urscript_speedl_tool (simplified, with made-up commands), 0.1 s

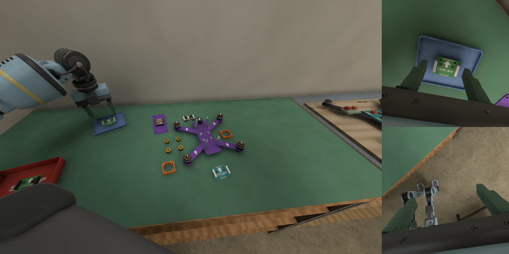R 394 172 20, 0 100 0, 95 0 -33, 110. L -364 334 423, 1 100 -1, 85 0 52, 65. Base. Head 19 44. Camera 378, 0 69 72, 100 0 0

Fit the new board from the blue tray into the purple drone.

right: speedl(in_tool([0.000, 0.000, 0.000, 0.00, 0.00, 0.00]), a=5)
right: rq_move(0)
left: speedl(in_tool([-0.032, 0.019, 0.051, 0.01, -0.01, 0.09]), a=5)
left: rq_move(105)
set_base([0.000, 0.000, 0.00])
set_head([0.00, 0.00])
